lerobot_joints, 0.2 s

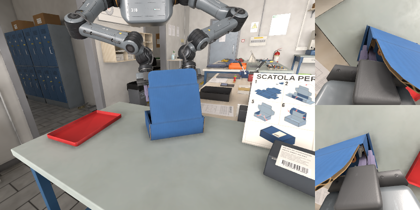R joints 55 18 -95 91 -49 -56 139, 458 -6 165, 47 6 -88, 6 -100 -4, 6. L joints 45 47 -85 108 -50 -58 145, 419 208 164, 41 8 -91, 28 -96 4, 6. Torso joints 645. Base. Camera 1115 15 377, -94 2 -35, 4 100 -4
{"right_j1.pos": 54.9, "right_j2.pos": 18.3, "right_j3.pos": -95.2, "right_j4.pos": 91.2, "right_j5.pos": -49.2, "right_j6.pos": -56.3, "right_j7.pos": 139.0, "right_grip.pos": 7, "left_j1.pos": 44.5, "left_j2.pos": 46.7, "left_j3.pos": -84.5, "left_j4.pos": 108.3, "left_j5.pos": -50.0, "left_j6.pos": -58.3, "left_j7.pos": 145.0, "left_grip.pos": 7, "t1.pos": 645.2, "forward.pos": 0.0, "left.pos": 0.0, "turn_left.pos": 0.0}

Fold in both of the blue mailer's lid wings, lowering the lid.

{"right_j1.pos": 56.7, "right_j2.pos": 19.4, "right_j3.pos": -105.8, "right_j4.pos": 94.4, "right_j5.pos": -32.2, "right_j6.pos": -61.0, "right_j7.pos": 133.8, "right_grip.pos": 0, "left_j1.pos": 46.4, "left_j2.pos": 48.3, "left_j3.pos": -97.1, "left_j4.pos": 110.6, "left_j5.pos": -24.9, "left_j6.pos": -64.8, "left_j7.pos": 131.5, "left_grip.pos": 0, "t1.pos": 645.2, "forward.pos": 0.1, "left.pos": 0.1, "turn_left.pos": 0.0}
